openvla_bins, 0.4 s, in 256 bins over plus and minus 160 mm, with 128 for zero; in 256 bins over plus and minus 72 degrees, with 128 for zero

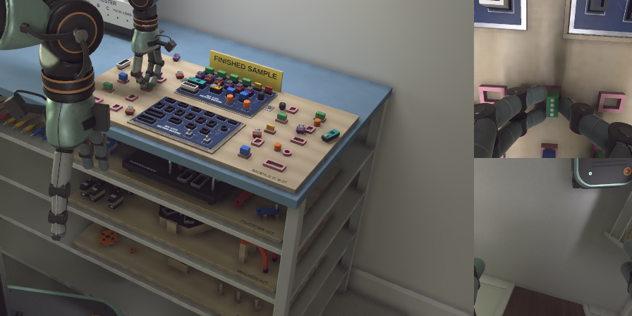R -207 44 842, -7 83 55, 13 -54 83, 126, tips 0 -75 146, 12 74 147, -12 74 147. L -232 -197 1652, -7 83 56, -49 46 -74, 10, tips 0 13 146, 12 -14 147, -12 -14 147. Base. Camera 1584, 6 -83 -55

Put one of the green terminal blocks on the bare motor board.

128 128 128 128 128 128 255 128 128 128 128 128 128 128 128 128 130 111 116 128 128 128 0 128 110 117 128 139 122 128 139 122 128 128 128
